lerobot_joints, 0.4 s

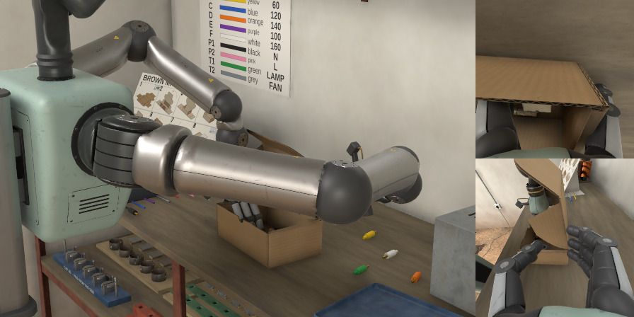R joints 79 57 -87 87 -36 52 141, 583 -148 1018, -1 94 -34, 100 1 0, 40, tips 0 -29 145, 23 27 147, 0 29 146, -23 28 146. L joints 107 19 -124 101 -57 9 74, 527 93 866, 4 -3 -100, 10 99 -2, 126, tips 0 76 145, 23 -74 147, 0 -74 147, -23 -74 147. Torso joints 712. Base. Camera -498 -1326 1591, 56 77 -30, 81 -59 -1
{"right_j1.pos": 79.2, "right_j2.pos": 57.3, "right_j3.pos": -87.4, "right_j4.pos": 87.2, "right_j5.pos": -36.3, "right_j6.pos": 51.9, "right_j7.pos": 140.9, "right_grip.pos": 32, "right_thumb_x.pos": 0.0, "right_thumb_y.pos": -28.7, "right_thumb_z.pos": 144.5, "right_index_x.pos": 23.0, "right_index_y.pos": 27.2, "right_index_z.pos": 146.6, "right_middle_x.pos": 0.0, "right_middle_y.pos": 29.1, "right_middle_z.pos": 146.1, "right_ring_x.pos": -23.0, "right_ring_y.pos": 27.9, "right_ring_z.pos": 146.2, "left_j1.pos": 107.4, "left_j2.pos": 19.3, "left_j3.pos": -124.3, "left_j4.pos": 100.5, "left_j5.pos": -57.2, "left_j6.pos": 9.0, "left_j7.pos": 73.8, "left_grip.pos": 100, "left_thumb_x.pos": 0.0, "left_thumb_y.pos": 75.7, "left_thumb_z.pos": 144.9, "left_index_x.pos": 23.0, "left_index_y.pos": -74.4, "left_index_z.pos": 146.5, "left_middle_x.pos": 0.0, "left_middle_y.pos": -73.7, "left_middle_z.pos": 146.6, "left_ring_x.pos": -23.0, "left_ring_y.pos": -74.2, "left_ring_z.pos": 146.6, "t1.pos": 712.1, "forward.pos": 0.0, "left.pos": 0.0, "turn_left.pos": 0.0}

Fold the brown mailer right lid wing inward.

{"right_j1.pos": 81.4, "right_j2.pos": 58.2, "right_j3.pos": -90.6, "right_j4.pos": 86.4, "right_j5.pos": -35.1, "right_j6.pos": 54.1, "right_j7.pos": 140.8, "right_grip.pos": 32, "right_thumb_x.pos": 0.0, "right_thumb_y.pos": -29.2, "right_thumb_z.pos": 144.3, "right_index_x.pos": 23.0, "right_index_y.pos": 28.2, "right_index_z.pos": 146.6, "right_middle_x.pos": 0.0, "right_middle_y.pos": 28.1, "right_middle_z.pos": 146.1, "right_ring_x.pos": -23.0, "right_ring_y.pos": 28.2, "right_ring_z.pos": 146.4, "left_j1.pos": 106.7, "left_j2.pos": 17.6, "left_j3.pos": -125.0, "left_j4.pos": 99.9, "left_j5.pos": -57.9, "left_j6.pos": 8.0, "left_j7.pos": 74.7, "left_grip.pos": 93, "left_thumb_x.pos": 0.0, "left_thumb_y.pos": 72.8, "left_thumb_z.pos": 146.0, "left_index_x.pos": 23.0, "left_index_y.pos": -60.8, "left_index_z.pos": 150.6, "left_middle_x.pos": 0.0, "left_middle_y.pos": -72.7, "left_middle_z.pos": 146.6, "left_ring_x.pos": -23.0, "left_ring_y.pos": -73.8, "left_ring_z.pos": 146.4, "t1.pos": 711.9, "forward.pos": 0.0, "left.pos": 0.0, "turn_left.pos": 0.0}
